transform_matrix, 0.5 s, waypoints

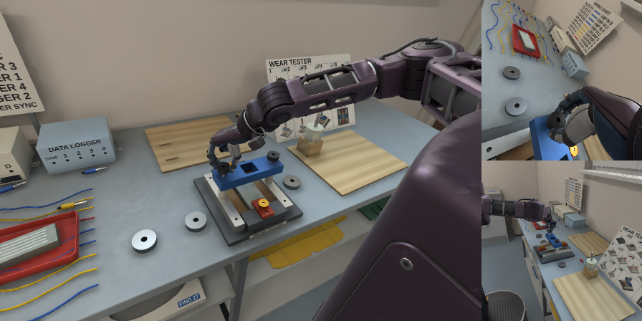R 497 -34 144, 0 0 -100, 74 67 0, 24, tips 13 20 104, 20 57 106, 5 56 105, -9 34 48, -18 34 44. Base. Camera 82 154 514, 69 -39 -61, -44 -90 7
matrix: -0.667 0.745 0.001 0.497 0.745 0.667 0.002 -0.034 0.001 0.002 -1.000 0.144; gripper: 0.024; thumb: 0.013 0.020 0.104; index: 0.020 0.057 0.106; middle: 0.005 0.056 0.105; ring: -0.009 0.034 0.048; little: -0.018 0.034 0.044
base: 0.000 0.000 0.000

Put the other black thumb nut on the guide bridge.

matrix: -0.667 0.745 0.002 0.497 0.745 0.667 0.002 -0.035 0.001 0.003 -1.000 0.138; thumb: 0.013 0.018 0.104; index: 0.020 0.058 0.106; ring: -0.009 0.035 0.048; little: -0.017 0.033 0.044
